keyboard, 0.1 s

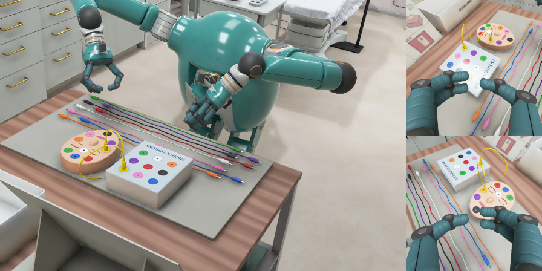R -231 736 1386, 29 74 -61, -88 -5 -47, 17, tips 0 -18 129, 12 17 131, -12 17 131. L 19 719 1213, -68 72 -15, -8 13 99, 17, tips 0 17 130, 12 -16 131, -12 -17 131. Base. Camera 912, 5 53 85, 100 -9 0

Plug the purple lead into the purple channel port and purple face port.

R> f5 w16 i4 q1 j2 x1 L> d20 f6 w11 e1 l4
